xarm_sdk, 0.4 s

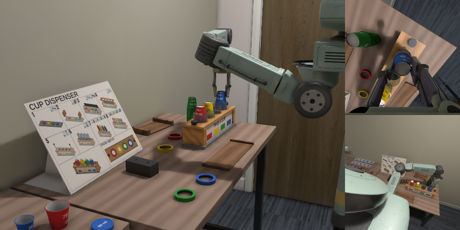R 641 -361 165, 0 1 -100, -89 -45 -1, 40. Base. Camera 125 1189 507, 42 -87 -26, -90 -44 -1
arm.set_servo_cartesian([641.3, -361.0, 165.2, -179.6, 0.3, -63.5])
arm.set_gripper_position(282)
base.move(0.0, 0.0, 0.0)

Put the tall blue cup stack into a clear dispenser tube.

arm.set_servo_cartesian([641.8, -361.2, 147.2, -179.6, 0.3, -63.2])
arm.set_gripper_position(274)
base.move(0.1, 0.0, 0.0)
